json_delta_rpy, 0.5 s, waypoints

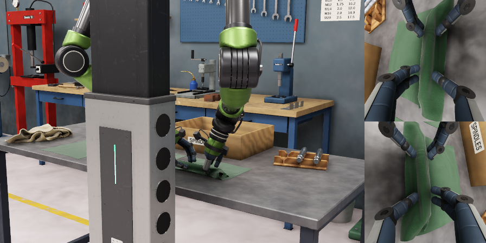R 236 -47 30, 46 42 -78, 86 0 50, 23, tips 0 -21 146, 12 19 147, -12 19 146. L 237 52 29, 45 -42 -79, -87 0 -49, 23, tips 0 21 146, 12 -19 147, -12 -20 147. Base. Camera -1058 -889 458, 79 59 -17, 60 -80 0

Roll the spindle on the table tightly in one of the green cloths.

{"right": {"position": {"x": -7.5, "y": 0.0, "z": 0.5}, "grip": 0.18, "thumb": {"thumb_x": 0.0, "thumb_y": 0.3, "thumb_z": -0.1}, "index": {"index_x": 0.0, "index_y": 0.3, "index_z": 0.1}, "middle": {"middle_x": 0.0, "middle_y": -0.3, "middle_z": -0.1}}, "left": {"position": {"x": -7.3, "y": -0.4, "z": 0.5}, "thumb": {"thumb_x": 0.0, "thumb_y": -0.4, "thumb_z": 0.3}, "index": {"index_x": 0.0, "index_y": -0.3, "index_z": 0.1}, "middle": {"middle_x": 0.0, "middle_y": 0.3, "middle_z": -0.1}}, "base": {"forward": 0.0, "left": -0.1, "turn_left": 0.0}}
